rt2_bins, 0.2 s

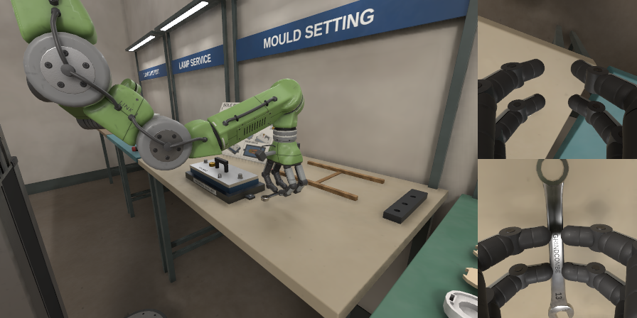R 497 -267 52, 0 1 -100, 5 100 1, 7, tips 18 -12 130, 18 11 130, -18 11 131, -18 -12 131. L 322 520 100, 0 0 -100, -35 94 0, 23, tips 19 19 146, 18 -20 147, -18 -19 146, -18 19 147. Base. Camera 62 -655 325, 57 77 -29, 80 -60 -3

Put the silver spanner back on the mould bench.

0 135 105 114 128 128 134 255 128 128 128 128 128 128 128 128 128 128 128 128 128 128 128 128 128 128 209 128 128 128 128 128 128 128 128 128 128 128 128 128 128 128
